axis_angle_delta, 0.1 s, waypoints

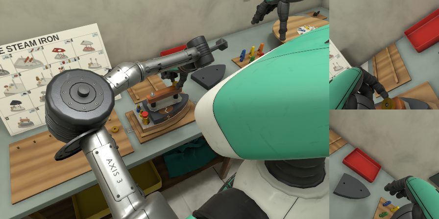R 381 -415 303, 0 0 -100, 98 -20 0, 96, tips 15 -12 123, 21 106 124, 4 106 125, -13 107 122, -28 104 102. L 500 -140 151, 5 -1 -100, -100 7 -5, 12, tips 7 -29 123, 17 -66 125, 6 -45 62, -10 -43 56, -22 -42 51. Base. Camera 73 240 655, 53 -41 -75, -63 -78 -2

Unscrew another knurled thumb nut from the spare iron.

right position: 0.0 0.1 0.0
left position: 0.0 0.0 0.0; rotation: 0.14 0.08 -0.99 0.5; gripper: 2.2; thumb: 0.6 0.7 0.1; index: -0.1 -0.8 0.0; middle: 0.0 0.1 0.9; ring: 0.0 0.2 0.8; little: 0.1 0.2 0.7
base: 0.0 0.0 -0.1
